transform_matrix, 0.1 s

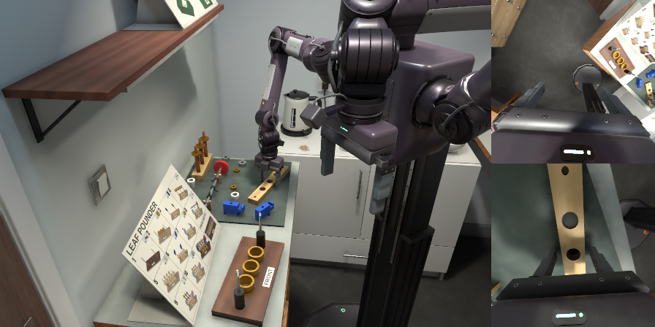R 148 -475 31, 0 0 -100, -54 84 0, 65. L 433 298 575, 0 0 -100, 0 -100 0, 110. Base. Camera 796 682 930, -36 -77 -52, -89 45 -4
right matrix: -0.844 -0.537 -0.001 0.148 -0.537 0.844 -0.002 -0.475 0.002 -0.001 -1.000 0.031; gripper: 0.065
left matrix: 1.000 0.000 -0.003 0.433 0.000 -1.000 0.000 0.298 -0.003 0.000 -1.000 0.575; gripper: 0.110
base: 0.000 0.000 0.000

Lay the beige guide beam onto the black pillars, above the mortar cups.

right matrix: -0.844 -0.537 0.000 0.148 -0.537 0.844 -0.003 -0.475 0.002 -0.002 -1.000 0.026
left matrix: 1.000 0.000 -0.002 0.432 0.000 -1.000 0.000 0.298 -0.002 0.000 -1.000 0.575
